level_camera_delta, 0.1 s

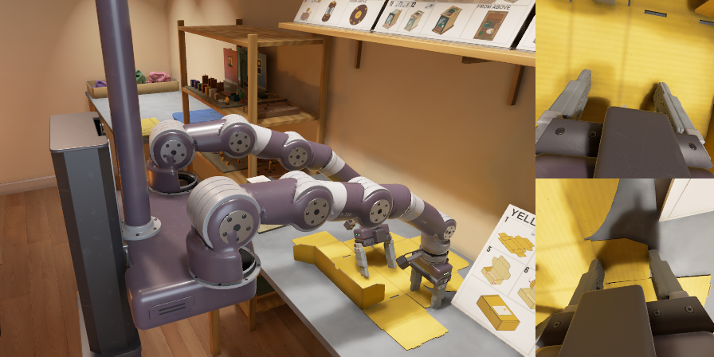R 436 739 924, 5 100 8, 45 5 -89, 64. L 336 736 1037, 20 89 -42, -91 0 -42, 89. Base. Camera 756, 1 40 92, 100 -2 0

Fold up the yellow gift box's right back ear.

R498497505502500501496 L499511495499500499501 B500500500
